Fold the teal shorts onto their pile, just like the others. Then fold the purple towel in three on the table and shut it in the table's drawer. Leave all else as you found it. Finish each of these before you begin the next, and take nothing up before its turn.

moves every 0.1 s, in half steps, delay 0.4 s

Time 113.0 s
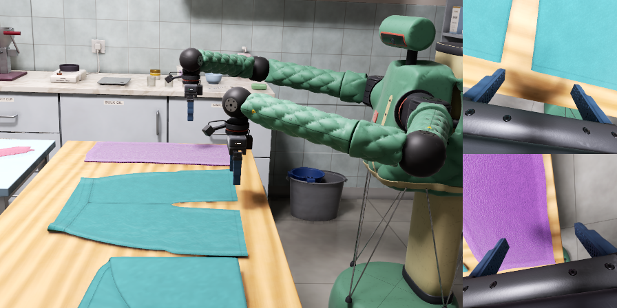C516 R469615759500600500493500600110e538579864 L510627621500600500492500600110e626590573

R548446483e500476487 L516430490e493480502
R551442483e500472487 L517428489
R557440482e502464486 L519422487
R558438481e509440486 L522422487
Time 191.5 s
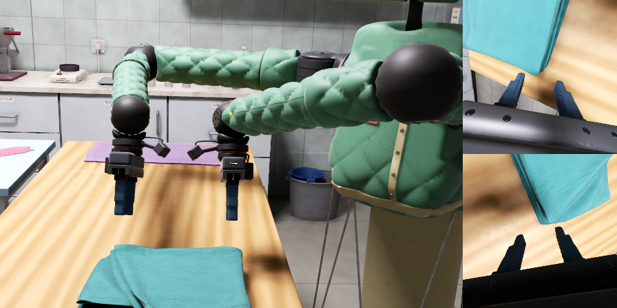C516 R447617524498593464484464408053e439552668 L507617520502592462496538592050e572528442

R491456529511532493500 L514456499507500501500
R492454528511532493503 L516456500507500501500
R492454528511532493500 L516456500507500501500
R492456528511532493500 L514456499507500501503
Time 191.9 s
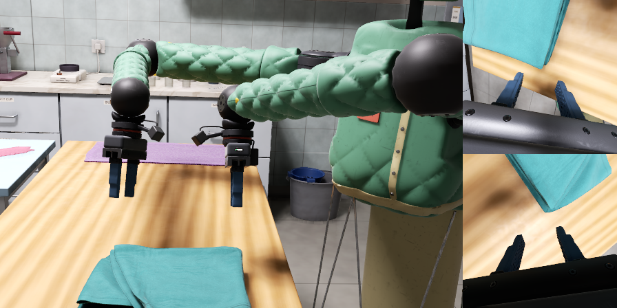C516 R446609529495596472462472412053e440549670 L509609520501594466496534594054e576525439

R491456526511532493500 L514456499507500501500
R491456526512532495500e498484496 L514456499507500501504
R491458526511530496500e500482494 L513458497506500500500
R494456526509530495500 L511458499506500500500
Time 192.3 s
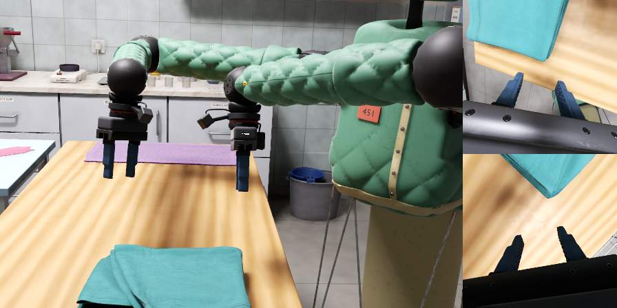C516 R443600535494598480441481422056e441546672 L511600520501596471495529596054e582522436

R494460526511528493503 L513460500506500500500
R493462523509526495500 L513464500507500501500
R495466519508524494500 L511468499506500500500e514494493
R496468517507522495500 L510468498506500500503e511492496
